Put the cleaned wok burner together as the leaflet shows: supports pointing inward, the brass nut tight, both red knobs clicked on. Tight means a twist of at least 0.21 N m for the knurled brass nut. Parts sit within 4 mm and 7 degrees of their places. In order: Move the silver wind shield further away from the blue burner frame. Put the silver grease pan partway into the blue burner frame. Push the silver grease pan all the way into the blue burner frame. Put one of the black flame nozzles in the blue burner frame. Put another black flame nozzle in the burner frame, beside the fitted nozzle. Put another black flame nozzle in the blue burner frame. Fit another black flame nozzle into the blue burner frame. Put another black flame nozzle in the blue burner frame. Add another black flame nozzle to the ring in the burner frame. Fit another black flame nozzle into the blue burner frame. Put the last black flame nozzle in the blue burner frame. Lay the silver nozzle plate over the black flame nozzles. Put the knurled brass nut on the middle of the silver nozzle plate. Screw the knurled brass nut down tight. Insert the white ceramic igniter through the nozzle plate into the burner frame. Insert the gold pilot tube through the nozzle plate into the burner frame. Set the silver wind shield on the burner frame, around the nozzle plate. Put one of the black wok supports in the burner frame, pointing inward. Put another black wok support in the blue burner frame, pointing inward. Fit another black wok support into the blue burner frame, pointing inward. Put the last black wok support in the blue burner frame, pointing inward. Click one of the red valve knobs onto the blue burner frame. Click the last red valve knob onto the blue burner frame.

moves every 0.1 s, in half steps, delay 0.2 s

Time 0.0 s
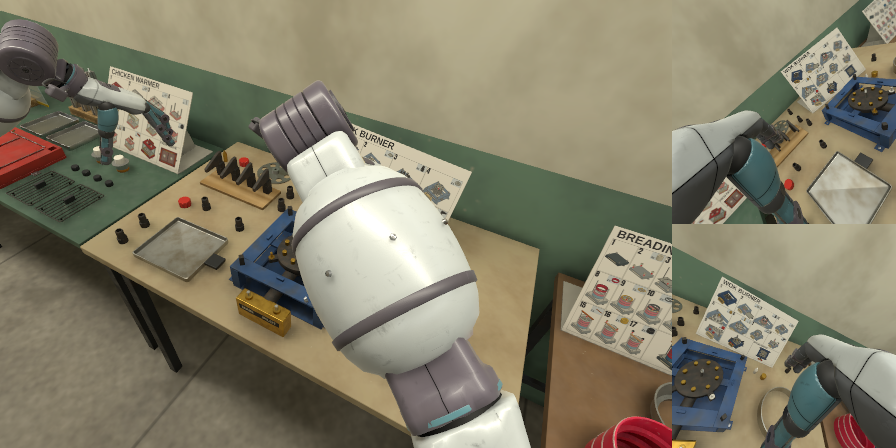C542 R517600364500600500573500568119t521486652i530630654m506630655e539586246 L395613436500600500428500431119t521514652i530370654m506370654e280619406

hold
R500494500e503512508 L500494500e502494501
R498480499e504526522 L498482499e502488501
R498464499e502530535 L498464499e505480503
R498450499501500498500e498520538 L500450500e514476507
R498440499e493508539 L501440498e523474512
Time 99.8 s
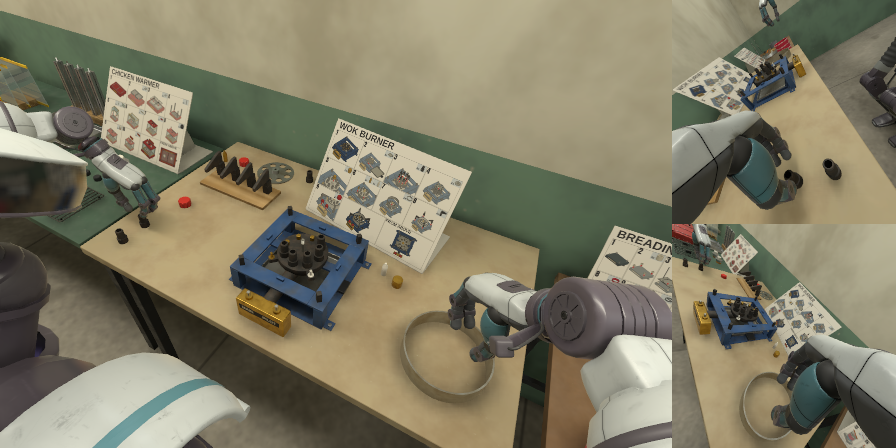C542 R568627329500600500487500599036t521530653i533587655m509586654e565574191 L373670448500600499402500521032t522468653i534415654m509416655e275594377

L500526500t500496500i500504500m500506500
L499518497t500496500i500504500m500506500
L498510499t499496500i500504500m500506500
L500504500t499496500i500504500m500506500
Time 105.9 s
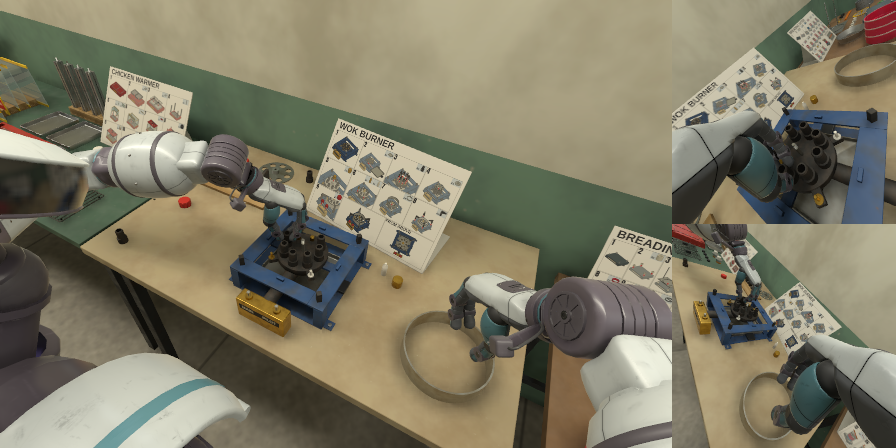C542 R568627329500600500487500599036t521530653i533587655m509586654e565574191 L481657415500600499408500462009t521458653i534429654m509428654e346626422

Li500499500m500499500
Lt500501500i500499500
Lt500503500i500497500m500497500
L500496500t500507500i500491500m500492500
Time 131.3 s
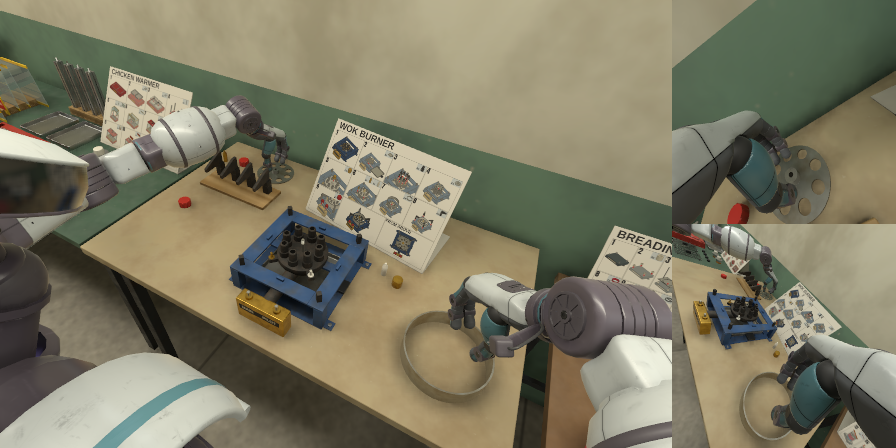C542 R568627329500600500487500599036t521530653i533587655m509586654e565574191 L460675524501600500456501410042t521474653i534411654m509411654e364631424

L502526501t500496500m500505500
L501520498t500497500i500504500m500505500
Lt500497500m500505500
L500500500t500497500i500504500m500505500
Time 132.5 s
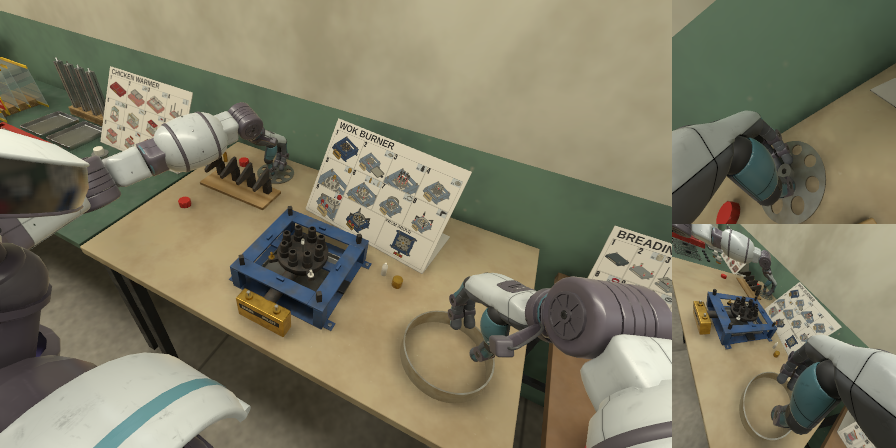C542 R568627329500600500487500599036t521530653i533587655m509586654e565574191 L461681523500600499457499410020t522464653i534424654m509423654e365633423

hold
Lt501489497i499505498m500505498
Lt501486496i499506498m500507497
hold
Lt501486496i499507498m499508497
hold
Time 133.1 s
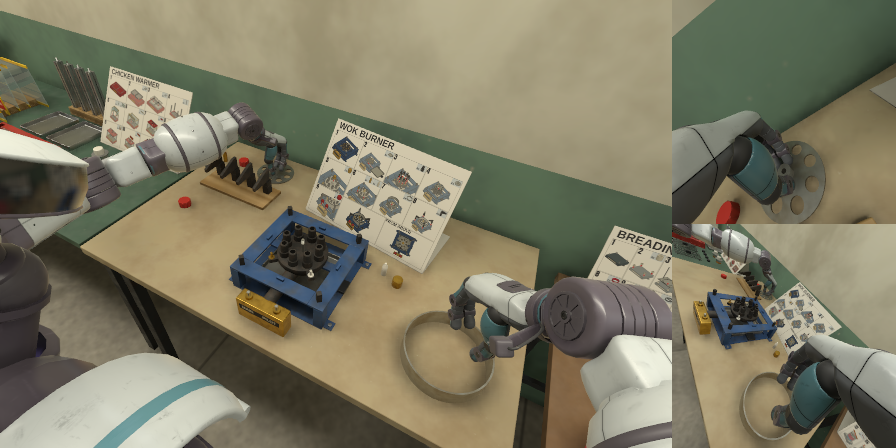C542 R568627329500600500487500599036t521530653i533587655m509586654e565574191 L461681523500600499457499410016t522462653i534426654m509424654e365633423

hold
L500482500
L500462500
L500432500t501485496m500508497
L500410500t501483495i498508498m500509497
L500392500t501481494i498509497m500510496e501452516
L503386495t501480494m500511495e501446516
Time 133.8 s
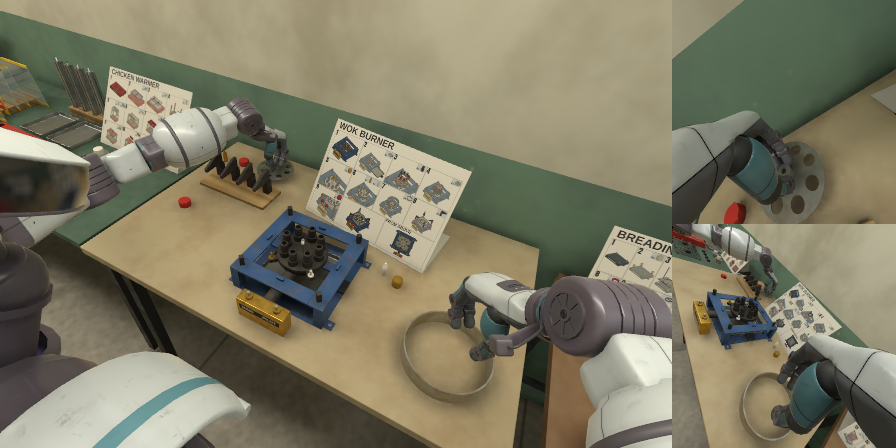C542 R568627329500600500487500599036t521530653i533587655m509586654e565574191 L461675523500600499457499410016t522461653i534426654m508424654e364630424

L507388479499500502500
L512398459
L521424430
L526448407
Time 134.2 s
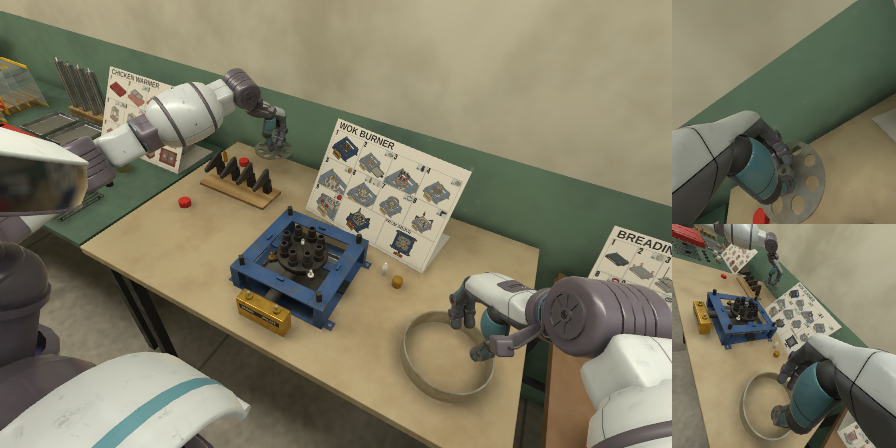C542 R568627329500600500487500599036t521530653i533587655m509586654e565574191 L461653522500600499457499410015t522461653i534426654m509425655e364621427

L530476394498502499500e473506495
L531490392e478510495
L530498390e485514494
L531498388e491514495
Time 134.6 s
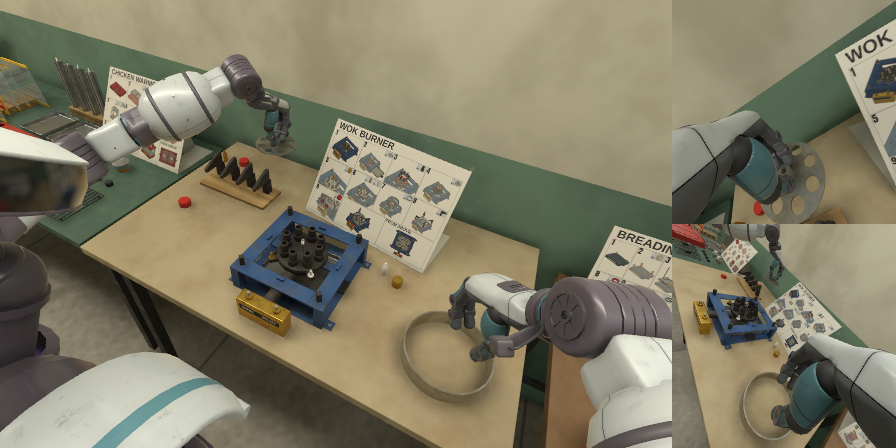C542 R568627329500600500487500599036t521530653i533587655m509586654e565574191 L466642505500600500457500410015t522461653i534426654m509425654e359620427

L533498389e497512496
L534498387e504512497
L534498387499502502500
L534498387
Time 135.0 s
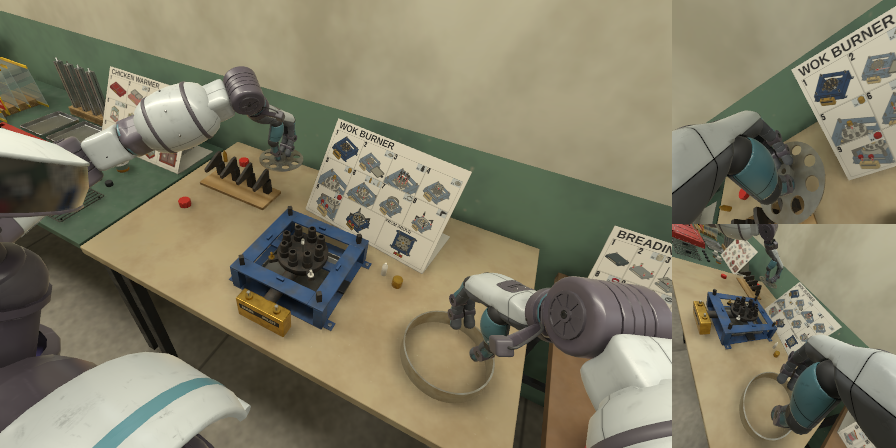C542 R568627329500600500487500599036t521530653i533587655m509586654e565574191 L472642483500600499456500410015t522461653i534426654m509425654e357623426

L534500387
L533498389
L534498387e531510501
L532498386497502501500e536508501
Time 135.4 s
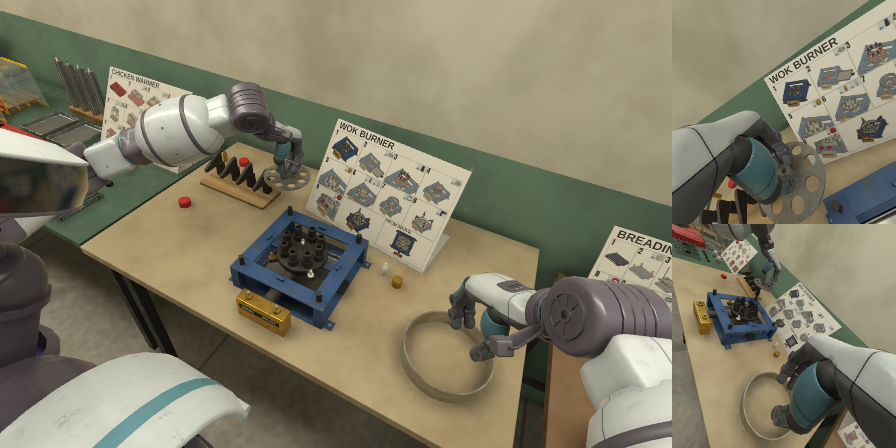C542 R568627329500600500487500599036t521530653i533587655m509586654e565574191 L479642461500600500456500410015t522461653i534426654m509425654e359626425

L532498386e542510502
L534500387e552514500
L534498387e556514500
L535498390e554494505
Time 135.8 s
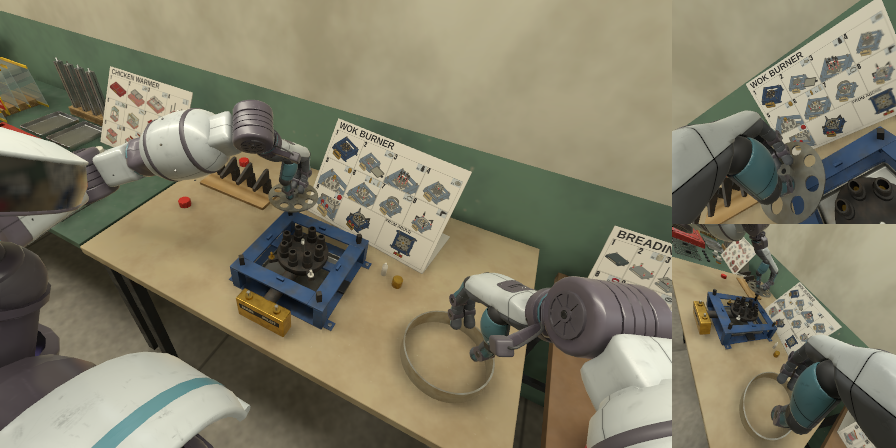C542 R568627329500600500487500599036t521530653i533587655m509586654e565574191 L485642438500600499455499411015t522461653i534426654m509425654e366628425

L529506400e547478509
L524510420500502500500e535466511
L514524451e513470509
L505530482e497484505
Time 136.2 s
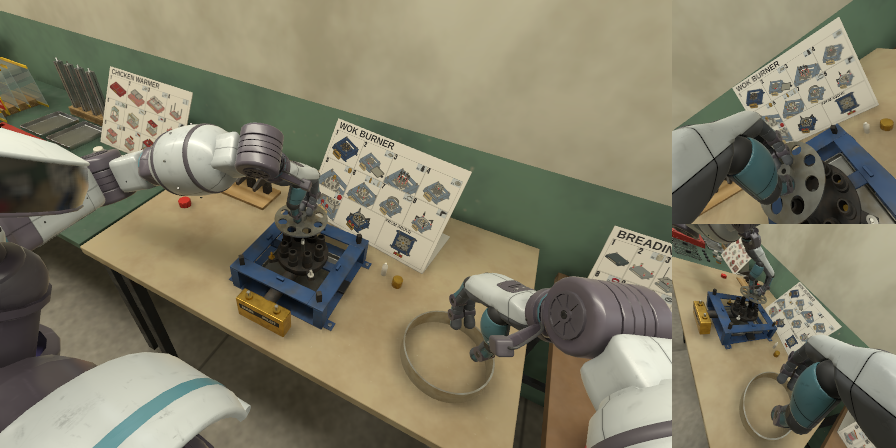C542 R568627329500600500487500599036t521530653i533587655m509586654e565574191 L491642417500600499455499411015t522461653i534426654m509425654e377627426

L500522500e493496501
hold
Lt500480494i499507498m499511495
hold
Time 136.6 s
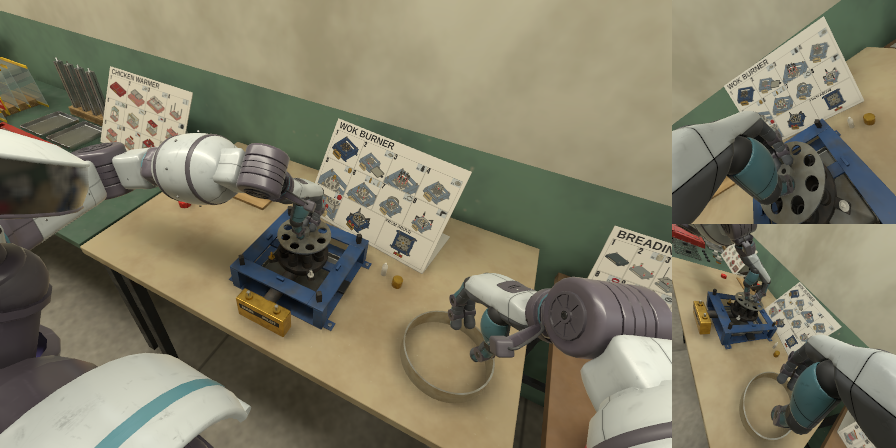C542 R568627329500600500487500599036t521530653i533587655m509586654e565574191 L493648411499600499454499411015t522461653i534426654m509425654e378624427

hold
L499498497
L497502494500502500500
L496504491498504499500
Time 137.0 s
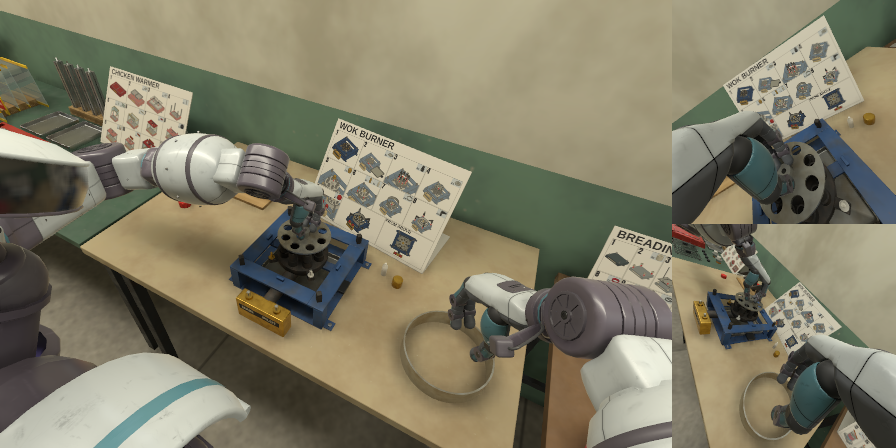C542 R568627329500600500487500599036t521530653i533587655m509586654e565574191 L493648411500600499454499411015t522461653i534426654m509424655e378624427

L495504493499504497500
L497506496
L498508499
L500510500
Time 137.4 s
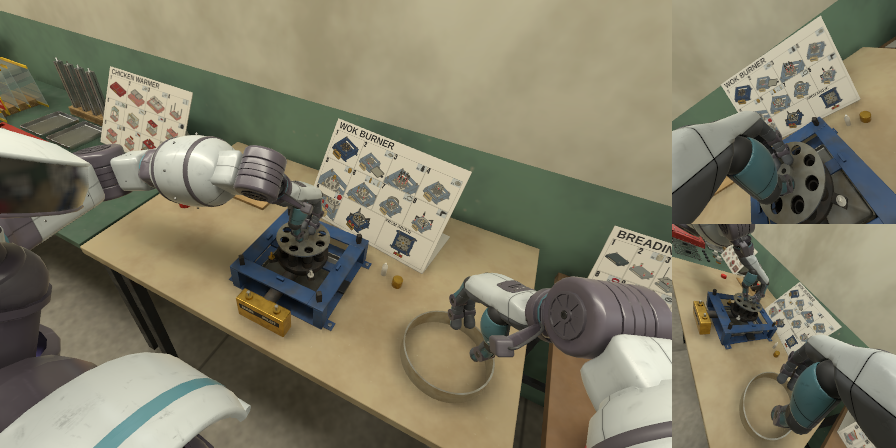C542 R568627329500600500487500599036t521530653i533587655m509586654e565574191 L492649410500600498452499412015t522461653i534426654m509424655e376625426

L500510500
L501512498
L499510497
L498510499
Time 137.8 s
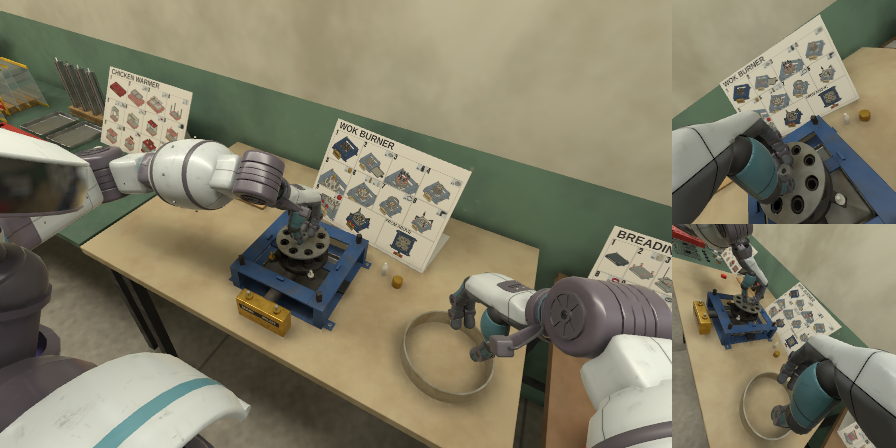C542 R568627329500600500487500599036t521530653i533587655m509586654e565574191 L492651410501600499452499412015t522461653i534426654m509424655e375626426

L500510500
L500510500
L501508498
L500512500
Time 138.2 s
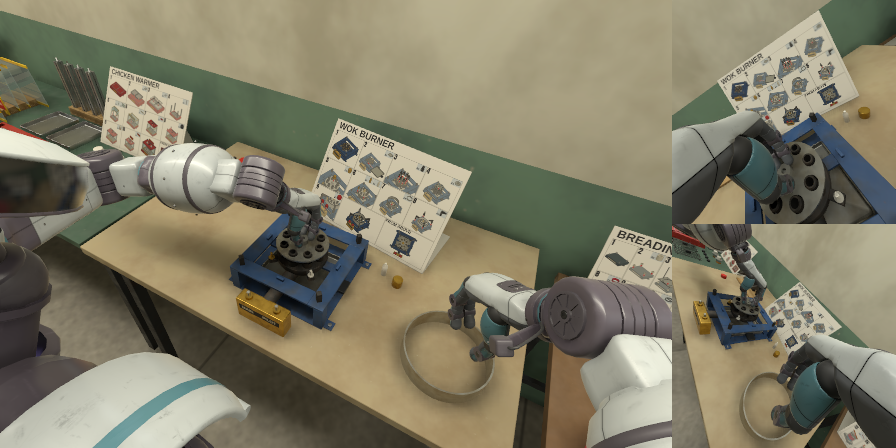C542 R568627329500600500487500599036t521530653i533587655m509586654e565574191 L492654409501600498452499412015t522461653i534426654m509424655e375628426

L500498500
hold
hold
hold
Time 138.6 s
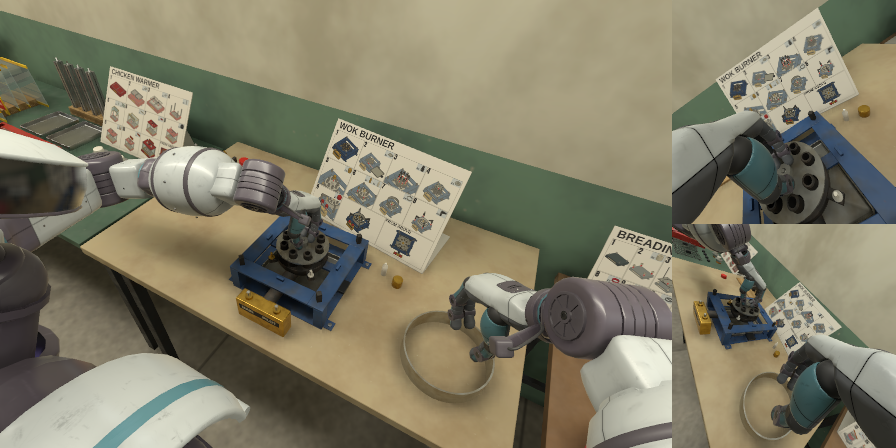C542 R568627329500600500487500599036t521530653i533587655m509586654e565574191 L492655409500600499452499412015t522461653i534426654m509424654e375629425

hold
hold
hold
L500494500502504501500
